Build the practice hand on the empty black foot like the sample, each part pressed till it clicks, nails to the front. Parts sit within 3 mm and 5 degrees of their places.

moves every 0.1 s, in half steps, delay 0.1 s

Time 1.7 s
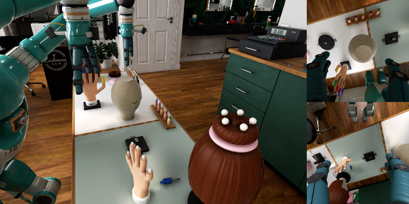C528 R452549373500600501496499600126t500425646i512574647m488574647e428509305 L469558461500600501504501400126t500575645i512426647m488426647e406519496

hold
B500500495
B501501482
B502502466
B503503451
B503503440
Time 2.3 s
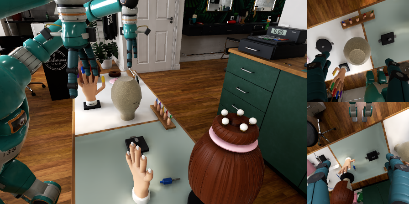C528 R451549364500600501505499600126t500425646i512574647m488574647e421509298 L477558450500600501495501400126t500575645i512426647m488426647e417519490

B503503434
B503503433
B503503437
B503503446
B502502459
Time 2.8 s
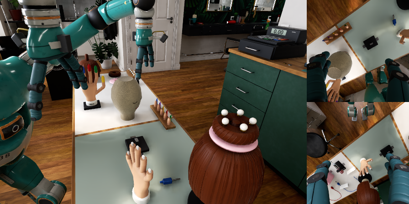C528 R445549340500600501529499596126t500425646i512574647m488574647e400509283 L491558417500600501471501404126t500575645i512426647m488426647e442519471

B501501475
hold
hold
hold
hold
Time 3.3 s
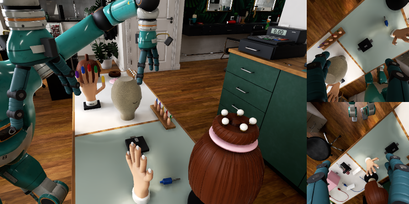C528 R444549336500600501533499595126t500425646i512574647m488574647e396509281 L492558411500600501467501406126t500575645i512426647m488426647e446519467

hold
hold
E512507
E539521
E569537
E587548
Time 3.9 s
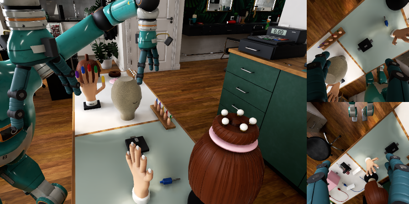C528 R444549336500600500533499595126t500425646i512574647m488574647e396509281 L492558411500600501467501406126t500575645i512426647m488426647e446519467

E584546
E560533
hold
hold
hold
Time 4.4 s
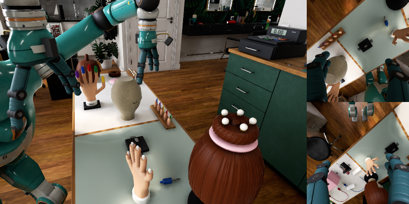C528 R444549336500600500533499595126t500425646i512574647m488574647e396509281 L492558411500600501467501406126t500575645i512426647m488426647e446519467

hold
hold
hold
L500504482500504500500t500497500i500503500m500503500
L499508464500510500500t500489500i500511500m500511500
L498512453500514500500t500488500i500512500m500512500
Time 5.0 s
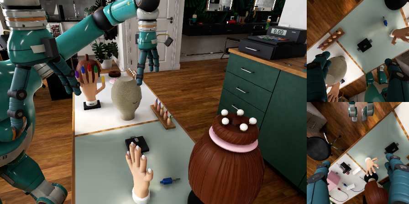C528 R444549336500600500533499595126t500425646i512574647m488574647e396509281 L492559407500600501464501407122t500570646i512431647m488431647e447519464

L498512451500514500500t500490500i500511500m500511500
L500512452500514500500t500493500i500511500m500511500
L500512450500514500500t500494500i500511500m500511500
L498514449498514500500t500495500i500511500m500511500
L498512449498514500500t500494500i500511500m500511500
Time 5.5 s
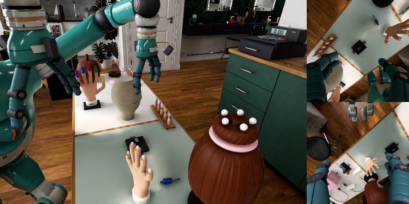C528 R444549336500600500533499595126t500425646i512574647m488574647e396509281 L492562394500600501452501412091t500557646i512449647m488449647e451519455

L498512451500514500500t500493500i500511500m500511500e509496463
L498512451500514500500t500492500i500511500m500511500e507494461
L498512451500514500500t500491500i500512500m500512500
L500512452500512500500t500491500i500512500m500512500
L500512452498514500500t500491500i500512500m500512500
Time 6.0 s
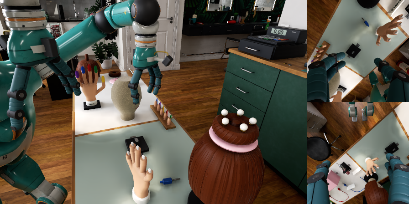C528 R444549336500600500533499595126t500425646i512574647m488574647e396509281 L491566380500600501441501419062t500545646i512466647m488466647e454518444

L500512452498514500500t500491500i500506500m500506500
L498512451500514500500t500489500i500504500m500504500
L498512449500514498500t500488500
L498512449500514498500t500496499i500505499m500505499
L498512451500514500500t500485495i500514496m500514496
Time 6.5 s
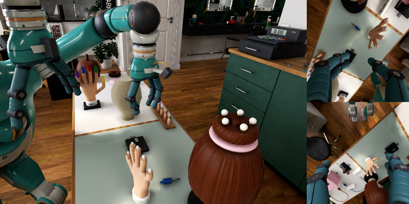C528 R444549336500600500533499595126t500425646i512574647m488574647e396509281 L491569367500600501430501428039t500531646i512474647m488474647e456520433

L500512452498514500500t500497500i500500499m500500499
L500512452498514500500t500499501i500496501m500496501
L498512451500512500500
L498512451500512500500
L498512449500514500500
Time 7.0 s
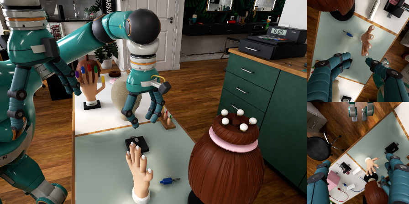C528 R444549336500600500533499595126t500425646i512574647m488574647e396509281 L490572354500600500422500437035t500527646i512475647m488475647e457523420

L500512452500514500500e492508451
L499512456500514500500
L499508462498512498500
L499506476
hold
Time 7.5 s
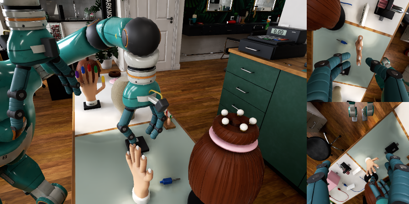C528 R444549336500600500533499595126t500425646i512574647m488574647e396509281 L490575343500600500416500446035t500527646i512475647m488475647e455526409

L500500500500500500500
hold
hold
L496518503
L493538505500502500500
L493558507
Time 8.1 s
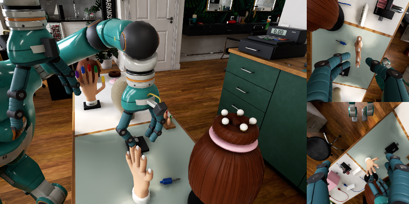C528 R444549336500600501533499595126t500425646i512574647m488574647e396509281 L489579343500600500415500447035t500527646i512475647m488474647e456527410

L496572503t500499500i500501500m500501500
L498578502
L500578500
L500566500
L500552500e506516499
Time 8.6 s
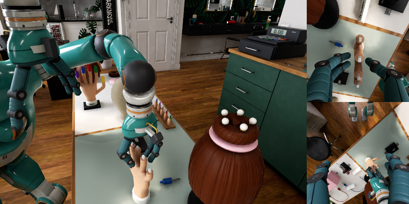C528 R444549336500600501533499595126t500425646i512574647m488574647e396509281 L489599344500600500415500447034t500526646i512475647m488475647e460535413

L498542500
L498534500
L500522500
hold
hold
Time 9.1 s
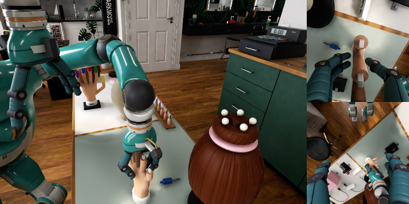C528 R444549336500600500533499595126t500425646i512574647m488574647e396509281 L488606344500600500415500447033t500526646i512475647m488475647e461538413

Lt500496500i500504500m500504500
Lt500495500i500505500m500505500
Lt500495500i500505500m500505500
Lt500495500i500505500m500505500
Lt500495500i500505500m500505500
Lt500499500i500505500m500505500
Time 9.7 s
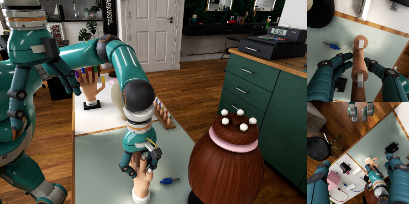C528 R444549336500600500533499595126t500425646i512574647m488574647e396509281 L488606344500600500415500447022t500520646i512481647m488482647e461538413

Li500500499m500505500
Lt500494498i500505498m500503499
Lt500482493i500512496m500510496
Lt500473487i500519492m500517492
L500496500t500472486i500522491m500520491
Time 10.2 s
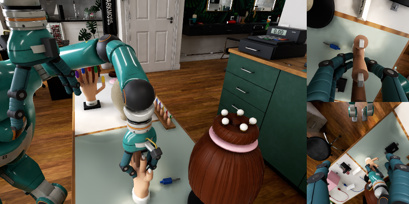C528 R444549336500600500533499595126t500425646i512574647m488574647e396509281 L488606344500600500415500447017t500518645i512482646m488485647e461538413

L500478500
L500454500m500520491
L499432506
L498424514
L498440536500504500500
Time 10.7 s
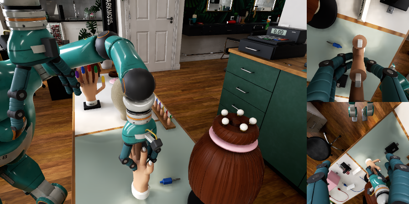C528 R444549336500600501533499595126t500425646i512574647m488574647e396509281 L488595345500600500415500447016t500517645i512483646m488485646e459532415

L494466562500508500500
L491486588500510500500
L489496601500510502500e499484603
L489500605500512502500
L489498605500512500500
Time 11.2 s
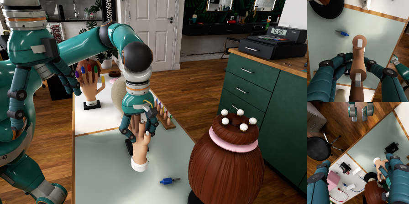C528 R444549336500600501533499595126t500425646i512574647m488574647e396509281 L486589366500600499411500454016t500517645i512483646m488485646e459527439

L489500607502512500500
L489500605502510500500
L490502597500510500500e471502587
L492506584500510500500
L495518556
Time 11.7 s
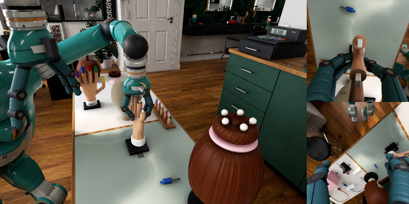C528 R444549336500600501533499595126t500425646i512574647m488574647e396509281 L484589393501600499407500464016t500517645i512483646m488485646e453529465

L499528528502502502500
L499520510
hold
hold
L494502503500502498500
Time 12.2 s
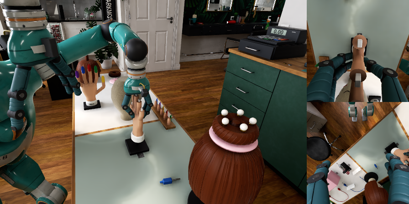C528 R444549336500600501533499595126t500425646i512574647m488574647e396509281 L483594399500600500406500465016t500517645i512483646m488485646e452530468

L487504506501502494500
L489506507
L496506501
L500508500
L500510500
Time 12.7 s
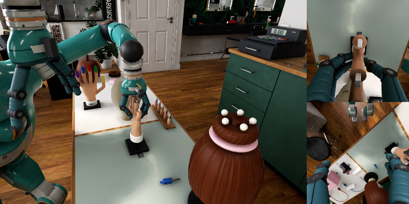C528 R444549336500600500533499595126t500425646i512574647m488574647e396509281 L481595400502600500406502466016t500517645i512483646m488485646e451531469

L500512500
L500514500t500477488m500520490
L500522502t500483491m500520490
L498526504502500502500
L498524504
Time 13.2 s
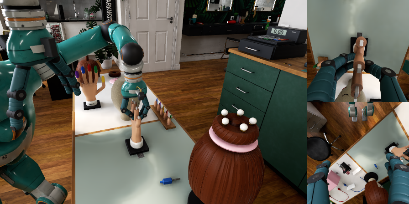C528 R443549336500600501533499595126t500425646i512574647m488574647e396509281 L481597400503600499406503466005t500509641i512488645m488487645e452532469

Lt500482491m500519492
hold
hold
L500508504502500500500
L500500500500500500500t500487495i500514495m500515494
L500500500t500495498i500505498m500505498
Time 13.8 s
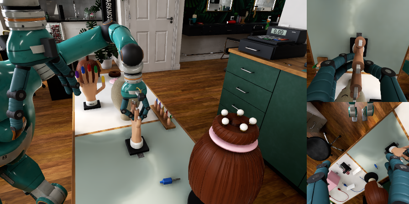C528 R444549336500600501533499595126t500425646i512574647m488574647e396509281 L481598399503600500406502466005t500509641i512486646m488486646e452532469

L500500500t500501500i500499500m500499500
Lt500502500i500498500m500498500
Lt500503500i500497500m500497500
Lt500504500i500496499m500496499
Lt500512503i500493500m500493500
Lt500516504
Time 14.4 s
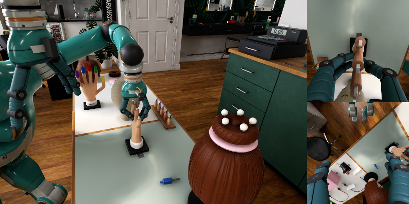C528 R444549336500600500533499595126t500425646i512574647m488574647e396509281 L481597399503600500406502466014t500513641i512482646m488481646e452532469

Lt500511503i500495501
Lt500504501
hold
L500510502t500500501
L502520502502502502500
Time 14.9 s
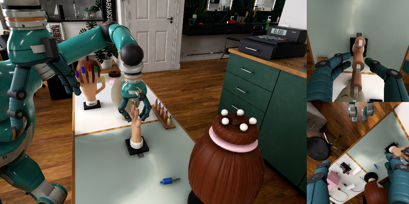C528 R444549336500600500533499595126t500425646i512574647m488574647e396509281 L481598399503600500406502466032t500525645i512476647m488476647e452532469

L501524504501502504500
L502520502
L500512502500500502500e500498498
hold
hold
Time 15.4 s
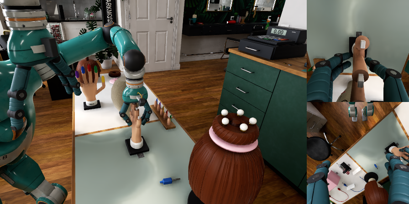C528 R444549336500600500533499595126t500425646i512574647m488574647e396509281 L482602400500600500406500467032t500525646i512476647m488476647e453533469

Lt500495500i500504500m500504500
Lt500494500i500505500m500505500
Lt500494500i500505500m500505500
Lt500494500i500505500m500505500
Lt500499500i500505500m500505500
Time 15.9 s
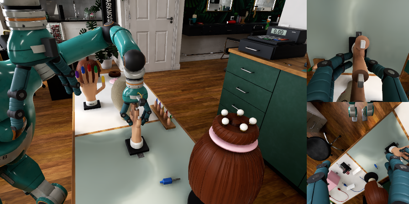C528 R444549336500600500533499595126t500425646i512574647m488574647e396509281 L481602400500600500406500467022t500520646i512481647m488481647e453533469

Li500501500m500505500
Lt500493498i500504499m500503499
Lt500482493i500511496m500510496
Lt500473487i500519492m500517492
Lt500471485i500522491m500520491
Lm500520491
hold
Li500521491
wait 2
L502500500500496500500
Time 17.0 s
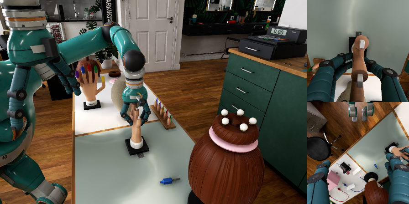C528 R444549336500600500533499595126t500425646i512574647m488574647e396509281 L481602400500600500406500467016t500517645i512483646m488484646e453533469

L502500500500492500500
hold
L502504500500496500500
L502512500
L502522500
